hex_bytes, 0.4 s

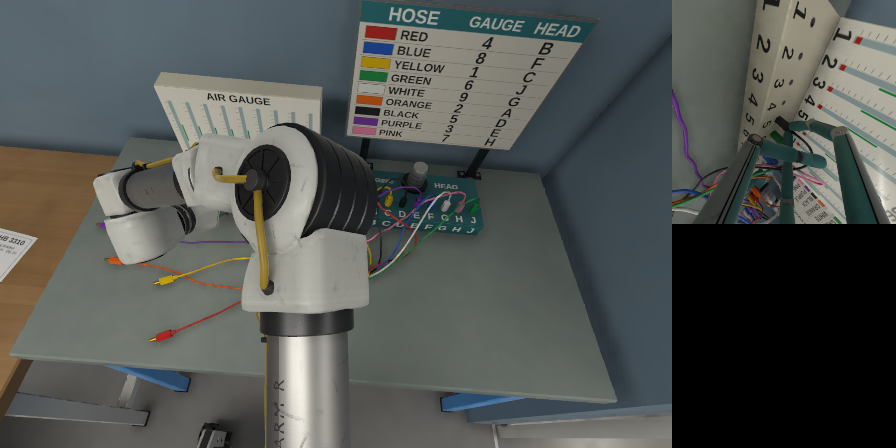R -172 624 482, 33 56 76, 22 -83 51, 41, tips 0 53 154, 8 11 200, -7 12 200. Base. Camera 692, 5 84 54, 100 -6 0

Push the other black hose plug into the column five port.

8007C57F0800800800D428008008007FD81C80280B81B801800800800
